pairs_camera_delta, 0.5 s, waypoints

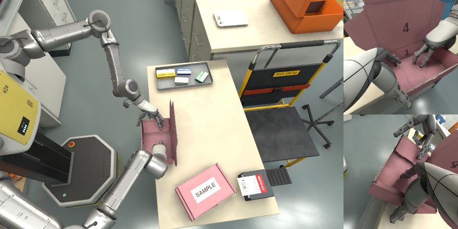R -71 224 960, 1 54 84, 3 -84 54, 104, tips 9 -10 133, 26 111 135, 0 131 132, -11 44 71. L -119 62 998, -9 83 55, -100 -9 -4, 104, tips 9 10 133, 26 -112 135, 7 -112 135, -11 -43 72. Base. Camera 1728, 0 -48 -88

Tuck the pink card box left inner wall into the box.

R: position x=-2 y=+12 z=+10 rotation rx=-4.0 ry=-0.8 rz=+0.5 grip=-9 thumb thumb_x=+0 thumb_y=-1 thumb_z=+0 index index_x=+0 index_y=+1 index_z=+0 middle middle_x=+7 middle_y=-35 middle_z=+5 ring ring_x=+0 ring_y=+0 ring_z=+0 | L: position x=+0 y=+2 z=+10 rotation rx=+18.8 ry=-7.5 rz=+2.8 thumb thumb_x=+0 thumb_y=+0 thumb_z=+0 index index_x=+0 index_y=+0 index_z=+0 middle middle_x=-1 middle_y=+1 middle_z=+0 ring ring_x=+0 ring_y=+0 ring_z=-1 | base forward=+0 left=+0 turn_left=+0.0
